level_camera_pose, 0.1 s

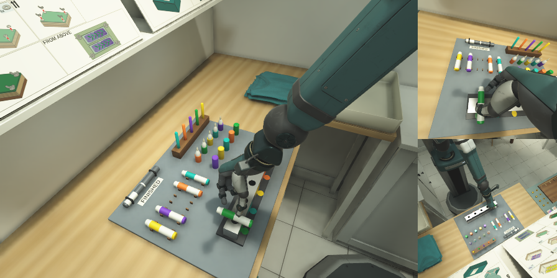R 33 488 299, -7 89 -46, -54 35 76, 23, tips 15 21 125, 15 75 126, 6 43 74. Camera 1383, -3 68 73, 100 4 0
R508622325493589454446535576023t500500500i500500500m500500500

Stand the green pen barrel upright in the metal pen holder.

R508622326491585448464546581021t500501500i500496500m500500499
